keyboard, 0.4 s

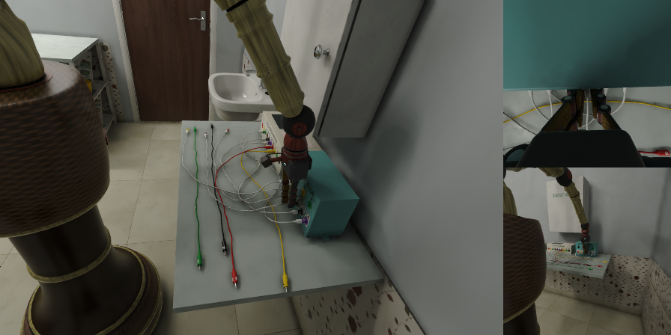R 183 543 573, 13 99 3, 20 0 -98, 11. Base. Camera 604, 7 60 80, 99 -11 0

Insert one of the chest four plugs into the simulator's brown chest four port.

> d2 w1 x11
